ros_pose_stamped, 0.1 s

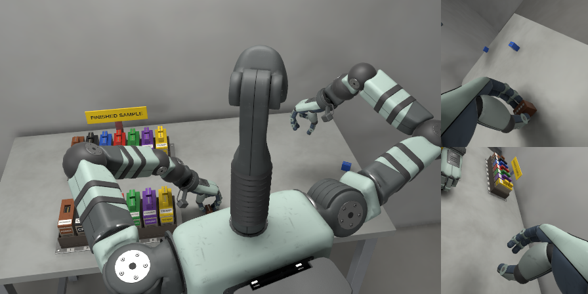R 452 -383 1071, 0 0 -100, 87 49 0, 29, tips 12 19 104, 20 60 105, 5 60 105, -9 34 55. L 439 -74 878, 0 -1 -100, 6 100 -1, 18, tips 13 -24 105, 19 -56 105, 5 -54 106, -9 -34 55. Base. Camera -406 248 1873, 70 -30 -64, -40 -92 0
right_pose: {position: {x: 0.4522, y: -0.3829, z: 1.0714}, orientation: {x: -0.507, y: -0.862, z: -0.002, w: 0.001}}
right_gripper: {position: 0.0289}
right_thumb: {thumb_x: 0.0124, thumb_y: 0.0186, thumb_z: 0.1042}
right_index: {index_x: 0.0201, index_y: 0.0601, index_z: 0.1049}
right_middle: {middle_x: 0.0052, middle_y: 0.0602, middle_z: 0.1051}
right_ring: {ring_x: -0.0086, ring_y: 0.0337, ring_z: 0.0550}
left_pose: {position: {x: 0.4391, y: -0.0736, z: 0.8778}, orientation: {x: 0.029, y: 1.000, z: -0.003, w: 0.000}}
left_gripper: {position: 0.0182}
left_thumb: {thumb_x: 0.0130, thumb_y: -0.0242, thumb_z: 0.1046}
left_index: {index_x: 0.0195, index_y: -0.0555, index_z: 0.1050}
left_middle: {middle_x: 0.0055, middle_y: -0.0544, middle_z: 0.1055}
left_ring: {ring_x: -0.0087, ring_y: -0.0337, ring_z: 0.0555}
base: {forward: 0.0000, left: 0.0000, turn_left: 0.000}

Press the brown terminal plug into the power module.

right_pose: {position: {x: 0.4519, y: -0.3831, z: 1.0714}, orientation: {x: -0.507, y: -0.862, z: -0.002, w: 0.001}}
right_gripper: {position: 0.0288}
right_thumb: {thumb_x: 0.0124, thumb_y: 0.0182, thumb_z: 0.1041}
right_index: {index_x: 0.0199, index_y: 0.0605, index_z: 0.1050}
right_middle: {middle_x: 0.0052, middle_y: 0.0605, middle_z: 0.1048}
right_ring: {ring_x: -0.0086, ring_y: 0.0337, ring_z: 0.0551}
left_pose: {position: {x: 0.4392, y: -0.0738, z: 0.8752}, orientation: {x: 0.029, y: 1.000, z: -0.003, w: 0.001}}
left_gripper: {position: 0.0101}
left_thumb: {thumb_x: 0.0130, thumb_y: -0.0282, thumb_z: 0.1046}
left_index: {index_x: 0.0195, index_y: -0.0524, index_z: 0.1050}
left_middle: {middle_x: 0.0055, middle_y: -0.0484, middle_z: 0.1055}
left_ring: {ring_x: -0.0087, ring_y: -0.0336, ring_z: 0.0558}
base: {forward: 0.0000, left: -0.0001, turn_left: 0.000}
